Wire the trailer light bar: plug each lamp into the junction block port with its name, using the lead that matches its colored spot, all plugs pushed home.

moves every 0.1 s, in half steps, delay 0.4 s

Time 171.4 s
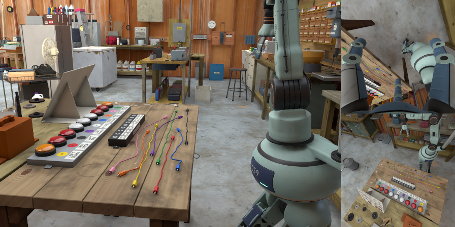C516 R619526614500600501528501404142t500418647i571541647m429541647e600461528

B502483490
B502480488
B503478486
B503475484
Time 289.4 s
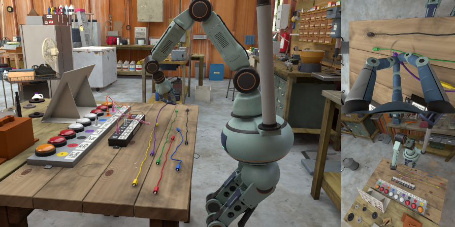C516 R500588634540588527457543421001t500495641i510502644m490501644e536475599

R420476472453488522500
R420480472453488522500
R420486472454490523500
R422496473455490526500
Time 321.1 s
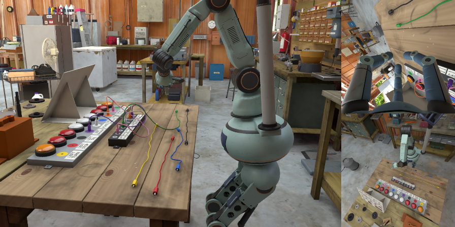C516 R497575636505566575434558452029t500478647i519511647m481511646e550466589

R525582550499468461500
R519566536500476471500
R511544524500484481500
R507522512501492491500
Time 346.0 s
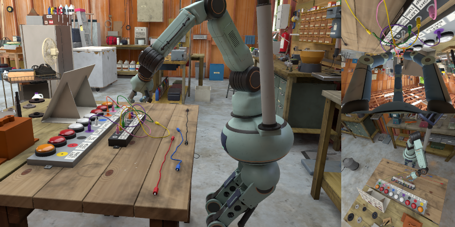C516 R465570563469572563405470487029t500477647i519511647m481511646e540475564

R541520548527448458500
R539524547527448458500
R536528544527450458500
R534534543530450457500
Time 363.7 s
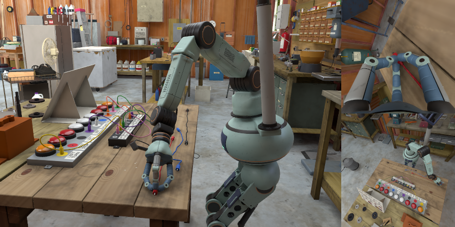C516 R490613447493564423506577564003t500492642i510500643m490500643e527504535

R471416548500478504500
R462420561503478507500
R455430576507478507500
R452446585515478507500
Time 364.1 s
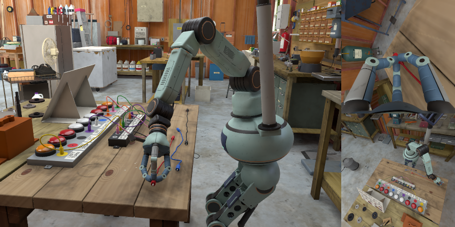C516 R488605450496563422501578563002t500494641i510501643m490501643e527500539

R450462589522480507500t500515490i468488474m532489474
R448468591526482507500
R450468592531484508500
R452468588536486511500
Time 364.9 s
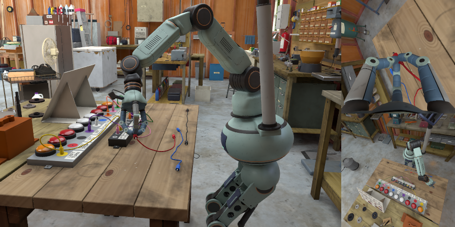C516 R468580488509583444472556578002t500494641i510501643m490501643e527485561

R463472571548498517500t500514491i468489473m533490474
R465474568548500517500
R468476565548502517500
R467480562549504520500m533490473
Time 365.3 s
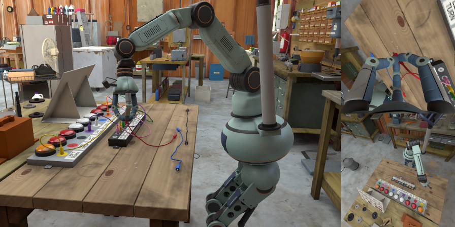C516 R459574507502597474463524590002t500494641i510501643m490501643e529483562

R469488559549504520500i467489472
R472508554550504515500t500513491
R474530547551504514500
R478552534548500514500t500513492
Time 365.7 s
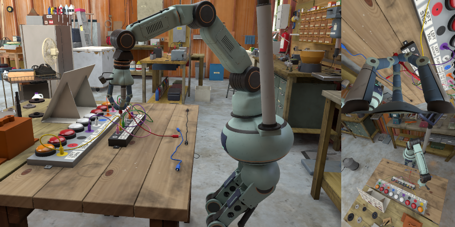C516 R451568524489599511464486592002t500494641i510501643m490502643e530484560

R486570522546496513500
R492590512535496508500
R495602508526496505500
R497584508t500512492m534490472
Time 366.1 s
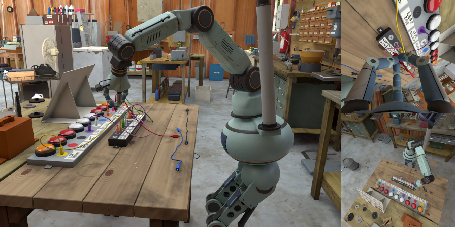C516 R445574536479587545470450581002t500494641i510501643m490502643e526491553

R500560504506498502500i467489471
R501534503
R500518500
R500508500
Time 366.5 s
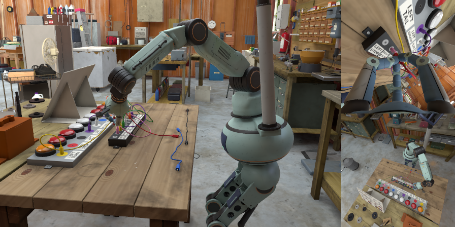C516 R443591538475576561470434569002t500494642i510501643m490502643e521501547

hold
hold
R500500500
Rt500511493i466489470m534490471
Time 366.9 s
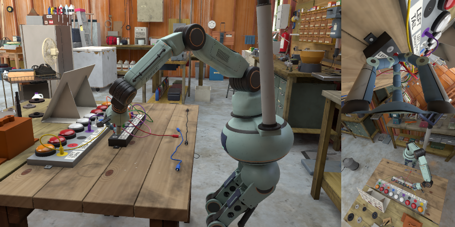C516 R443598539474574562470433568002t500494642i510501643m490502643e519506545

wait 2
R500504496498500499500
R502506494497500498500
R500508496
R500508500497500501500
R500510500t500510494i465489469m535490470
R500510500
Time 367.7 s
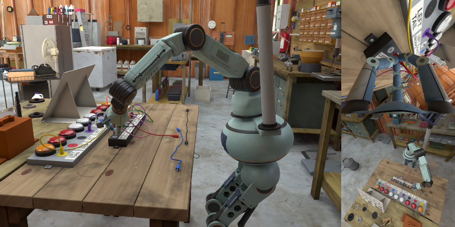C516 R443598539474575561470434569002t500494642i510501643m490502643e518506544

R500512500
R500514500
R500518500i466489470m535490470
R501520498t500509495i466489471m534490471
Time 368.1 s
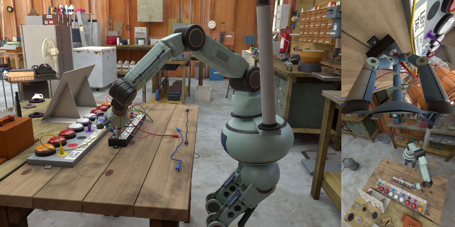C516 R443600538474576560470435570002t500494642i510501643m490502643e518506545

R501520498m534490472
R500520500t500515489i469486475m529485475
R501520503
hold
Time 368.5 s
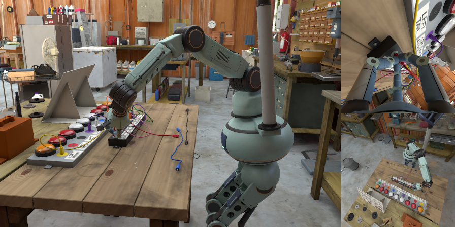C516 R443601538474576560470435570001t500495641i510502644m490503643e518508544

R500512500t500513490
Ri469486474
Rt500510493i475489482m523488483
R500506500t500503498i491496495m509495495
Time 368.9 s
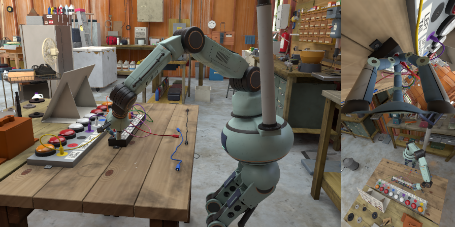C516 R443603538474576560470435569000t500497640i511503644m490504644e518508544

R500502500t500499500i501500500m499500500
Rt500497500i503502500m497502500
Rt500495500i504503500m496503500
R499500502t500490503i506506501m493505501
R500496500t500488505i506506502m493506503
R503490495t500489504i504505502m496504502
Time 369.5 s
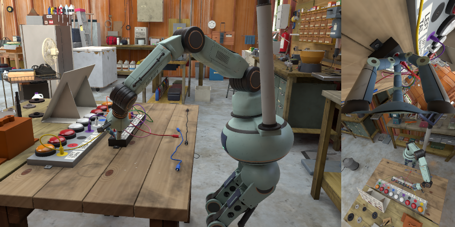C516 R443603538474576560470435570003t500495641i512503644m489504644e518508544

R505484489t500493503m498502502
R508476484t500496502i501502501
R510470478501500498500
R511462472t500499501
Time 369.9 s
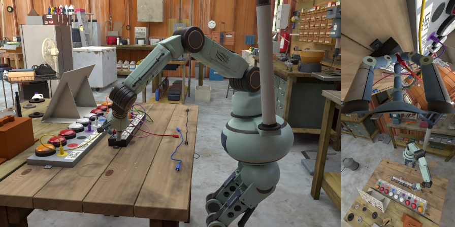C516 R443602538474576560470435570021t500484644i517508645m482509645e518507544

R515454469502498494500t500499500
R520432470503494485500
R524416475504488476500
R523412486506482466500
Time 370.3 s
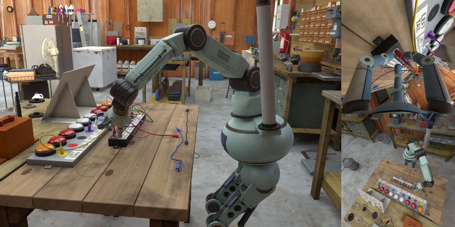C516 R445597534475576560469435570027t500479646i519511646m481511647e520505542

R520418499507478457500
R517420506505474448500
R517428511502474449500
R512454508502484468500
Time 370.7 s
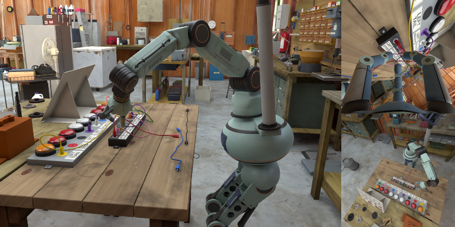C516 R450581528481578560456439566028t500478646i519511646m481511647e524500542

hold
R500500500502500497500
hold
R500502500
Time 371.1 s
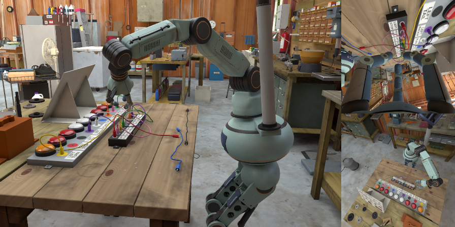C516 R454564529497580559426458553028t500478646i519511646m481511647e524500544

hold
hold
R508508513492500490500
R519518526484500477500
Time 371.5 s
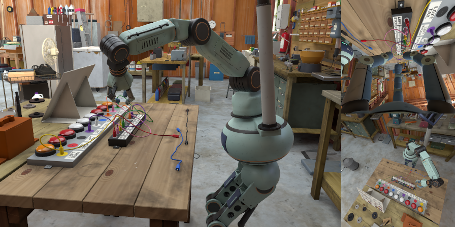C516 R454564529499580560425460552028t500478646i519511646m481511647e523500543

R531528544477500469500
R541538555472500463500
R545542560467498459500
R546544561463498457500
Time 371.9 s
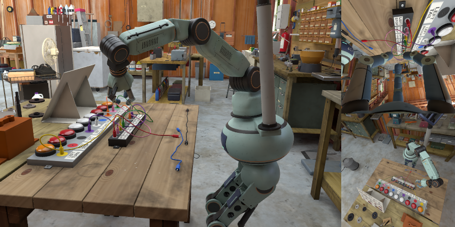C516 R455565530501581558423463553028t500478646i519511646m481511647e523500545

R545542560461498461500
R545544560460500462500
R546544558459500464500
R547548557456498464500
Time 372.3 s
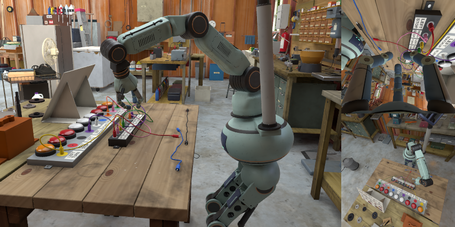C516 R466574542527588538417501556028t500478646i519511646m481511647e521492559

R546550554455500466500
R547554552456500469500
R547556549457502474500
R545554544461502479500
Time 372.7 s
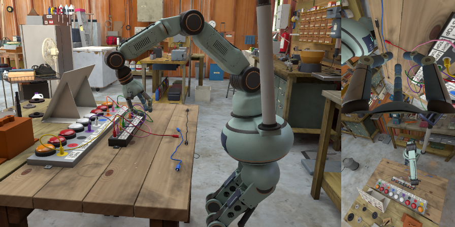C516 R476582553549586515421536550028t500478646i519511646m481511647e519491569

R538544534470502483500
R526532522480502490500
R514518511491500496500
hold
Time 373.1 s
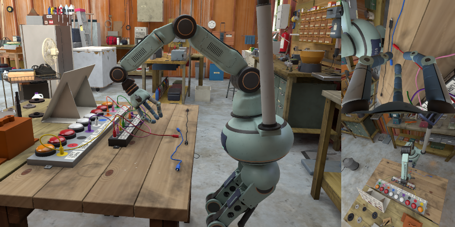C516 R488595565568571484434569530028t500478646i519511646m481511647e512498583

hold
hold
hold
R512506496501498498500
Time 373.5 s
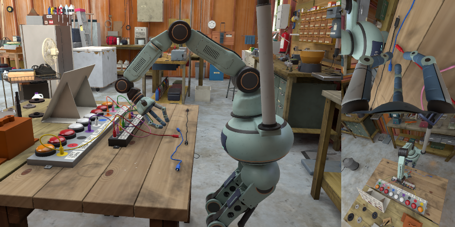C516 R493601569572564475439577520028t500478646i519511646m481511647e510501586

R525514490
R538522486500496500500
R543528485500494500500
R536528488
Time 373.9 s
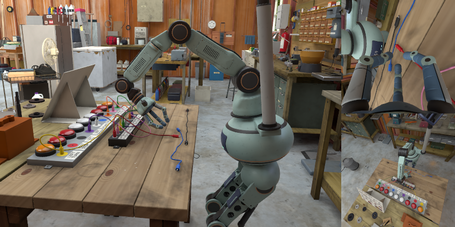C516 R494602568573564476439577520028t500478646i519511646m481511647e510501585

R524526492
R516522494
R511518498
R506514499
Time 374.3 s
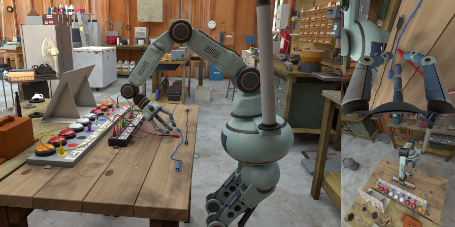C516 R502607565574564478439577519028t500478646i519511646m481511647e510500584

R503508499
hold
R500502500m500501500
hold
